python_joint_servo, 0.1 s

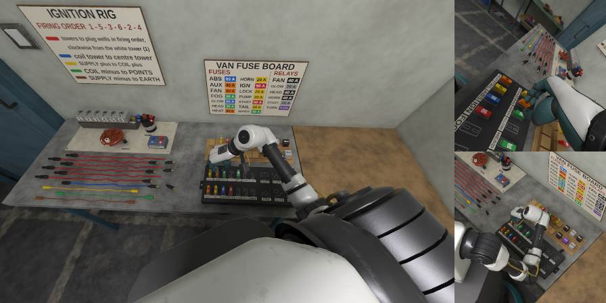R joints 4 23 97 -125 81 121, 393 -157 81, 0 1 -100, 46 89 0, 14, tips 15 32 124, 23 62 125, 6 62 125, -10 41 62, -21 39 56. Torso joints 448. Base. Head -25 55. Camera 56 -35 720, 52 -24 -82, -42 -91 0
arm.servo_j([0.073, 0.395, 1.685, -2.184, 1.413, 2.104])
arm.gripper.move(0.014)
arm.move_thumb(0.015, 0.032, 0.124)
arm.move_index(0.023, 0.062, 0.125)
arm.move_middle(0.006, 0.062, 0.125)
arm.move_ring(-0.010, 0.041, 0.062)
arm.move_little(-0.021, 0.039, 0.056)
torso.move(0.448)
base.move(0.000, 0.000, 0.000)
head.move(-0.437, 0.961)

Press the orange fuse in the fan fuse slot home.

arm.servo_j([0.063, 0.396, 1.670, -2.181, 1.398, 2.087])
arm.move_middle(0.006, 0.061, 0.125)
arm.move_ring(-0.010, 0.041, 0.064)
arm.move_little(-0.021, 0.039, 0.058)
